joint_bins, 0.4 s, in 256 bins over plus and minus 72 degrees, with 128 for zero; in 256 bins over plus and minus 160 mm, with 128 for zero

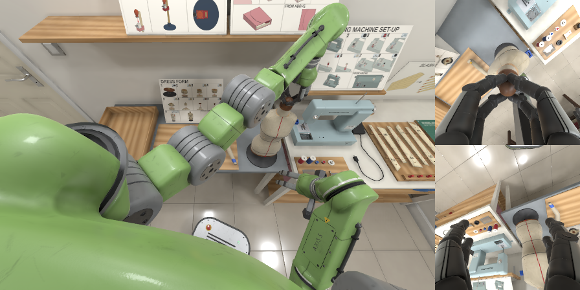R joints -5 -57 72 115 126 137 42, 371 -182 1101, 38 0 -93, 0 100 0, 126, tips 18 -74 147, 18 74 147, -18 74 147, -18 -74 147. L joints -23 68 27 15 56 -143 148, 652 -45 1221, 0 0 -100, -37 -93 0, 0, tips 20 6 146, 18 -9 145, -18 -7 146, -18 8 146. Torso joints 826. Base. Camera 96 26 1658, 48 21 -85, 40 -92 0

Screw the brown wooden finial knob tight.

128 129 126 129 129 127 129 255 128 128 128 128 128 128 128 128 128 128 128 128 128 127 123 138 134 120 50 1 128 125 127 128 133 126 128 132 126 128 123 126 131 128 128 128
